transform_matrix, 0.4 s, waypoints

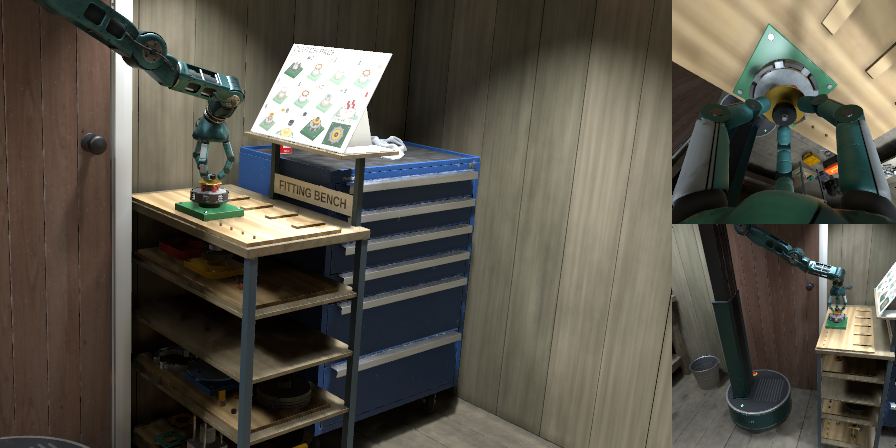R 609 -22 964, 0 0 -100, -2 -100 0, 38, tips 0 -27 152, 24 14 152, -23 14 152. Base. Camera -872 -1739 1395, 74 63 -24, 66 -75 6
matrix: 1.000 -0.021 0.004 0.609 -0.021 -1.000 0.000 -0.022 0.004 0.000 -1.000 0.964; gripper: 0.038; thumb: 0.000 -0.027 0.152; index: 0.024 0.014 0.152; middle: -0.023 0.014 0.152
base: 0.000 0.000 0.000

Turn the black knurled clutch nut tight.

matrix: 0.997 -0.075 -0.003 0.609 -0.075 -0.997 0.000 -0.022 -0.003 0.000 -1.000 0.963; gripper: 0.010; thumb: 0.000 -0.016 0.151; index: 0.013 0.007 0.151; middle: -0.014 0.007 0.151
